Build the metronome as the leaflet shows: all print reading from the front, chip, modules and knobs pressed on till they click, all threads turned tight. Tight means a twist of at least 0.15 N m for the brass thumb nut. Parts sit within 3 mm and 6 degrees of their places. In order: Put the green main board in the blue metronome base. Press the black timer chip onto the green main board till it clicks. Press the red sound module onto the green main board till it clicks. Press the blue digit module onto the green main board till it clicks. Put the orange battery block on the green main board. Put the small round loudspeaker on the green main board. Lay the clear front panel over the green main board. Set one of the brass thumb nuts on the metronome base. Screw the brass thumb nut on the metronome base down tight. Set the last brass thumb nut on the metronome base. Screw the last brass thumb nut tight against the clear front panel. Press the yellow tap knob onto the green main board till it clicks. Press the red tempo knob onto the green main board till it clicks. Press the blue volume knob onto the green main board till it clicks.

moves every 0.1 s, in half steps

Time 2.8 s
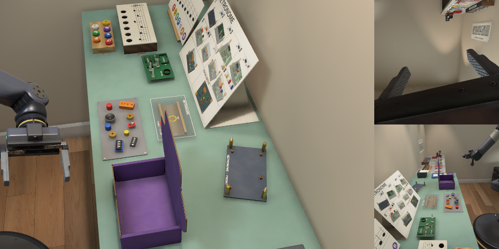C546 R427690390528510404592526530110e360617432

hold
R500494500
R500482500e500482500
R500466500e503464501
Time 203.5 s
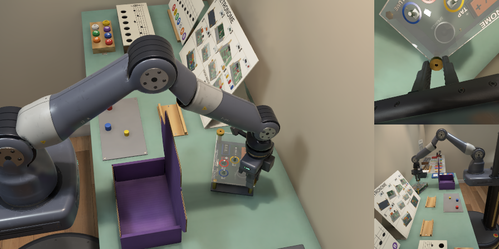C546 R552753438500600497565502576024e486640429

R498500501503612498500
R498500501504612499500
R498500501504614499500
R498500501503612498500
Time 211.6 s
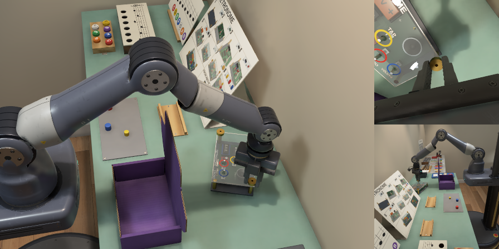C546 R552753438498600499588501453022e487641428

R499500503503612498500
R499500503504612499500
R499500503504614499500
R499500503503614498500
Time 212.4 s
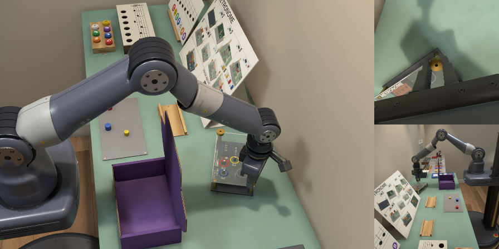C546 R552753438499600501445500417022e487641428

R501500502503614498500
R501500502503614498500
R501500502503614498500
R500500500502614496500
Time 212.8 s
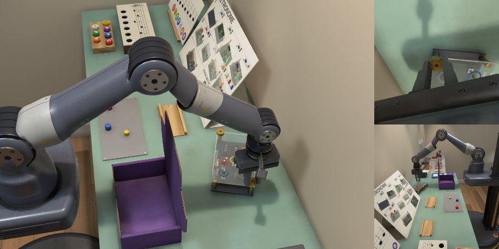C546 R552753438499600501401500486022e487641428

R500500500502612496500
R500500500502612496500
R500500500502612496500
R500500500502614496500
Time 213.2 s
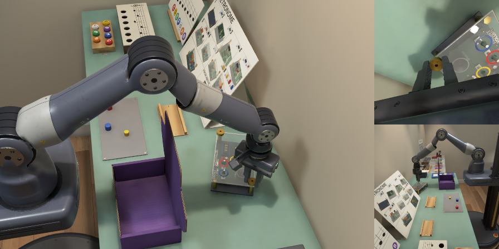C546 R552753438501600500424501565022e486640428

R500500500502604499500
R500500500502566499500
R500500500502524499500
hold
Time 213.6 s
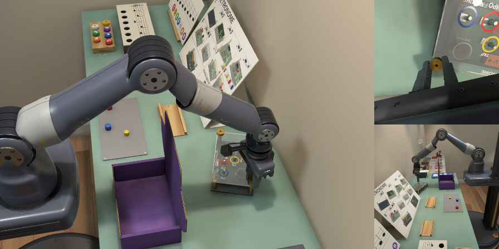C546 R552753438501600499464501593022e486640428

hold
R500500500502500499510
R500500500502500499509
hold
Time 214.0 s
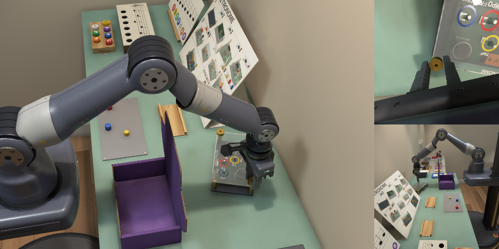C546 R552753438501600500465501594031e486641428

hold
R497498499499474498500
R497498499497430499500
R497498499498398501500
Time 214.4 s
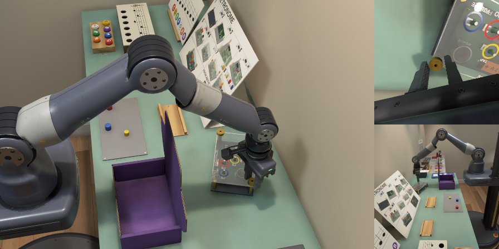C546 R552753438502600499443502582031e486640428

R499498498498390501500
R499498498500388500500
R497498499500388500500
R497498499497388499500
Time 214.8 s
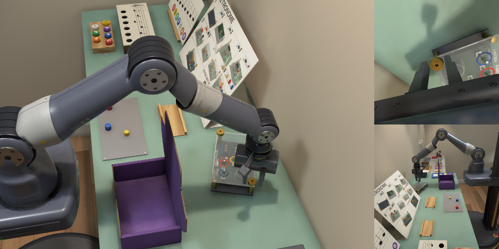C546 R552753438501600501401501514031e486640428

R497498499497386499500
R498500501498388501500
R499500498498388501500
R499498498500390500500
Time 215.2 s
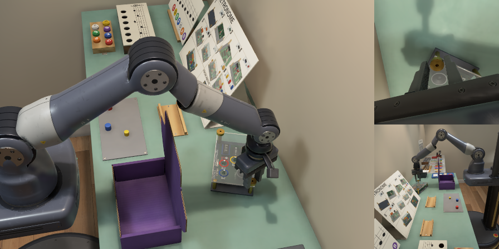C546 R552754438500600501424501435031e487641428

R499498498500390500500
R497498499497388499500
R497498499497388499500
R497498499498386501500
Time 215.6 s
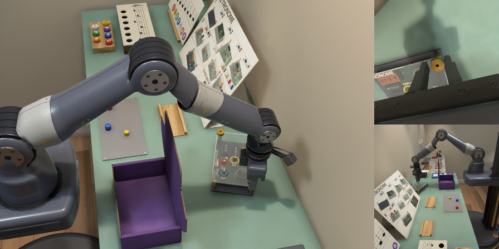C546 R552753438499600501497501400031e487641428

R499498498498388501500
R499498498498388501500
R499498498499388498500
R499500498499390498500
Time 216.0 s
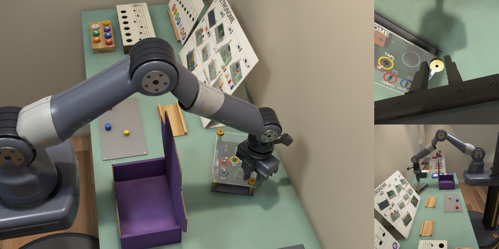C546 R552753438498600500572501431031e487642428

R499498498498388501500
R497498499498386501500
R499498498499388498500
R499498498499388498500
